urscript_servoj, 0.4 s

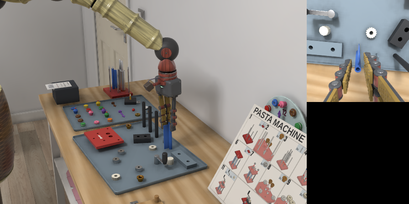R joints 38 48 23 56 1 50 -39, 635 -467 106, 4 -1 -100, 0 100 -1, 24. Torso joints 311. Base. Camera -209 -1566 745, 54 76 -37, 81 -58 -1
servoj([0.6647, 0.8449, 0.3950, 0.9783, 0.0240, 0.8802, -0.6794])
rq_move(208)
set_torso([0.311])
set_base([0.000, 0.000, 0.0000])

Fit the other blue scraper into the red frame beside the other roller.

servoj([0.6657, 0.8453, 0.3947, 0.9781, 0.0243, 0.8819, -0.6804])
rq_move(243)
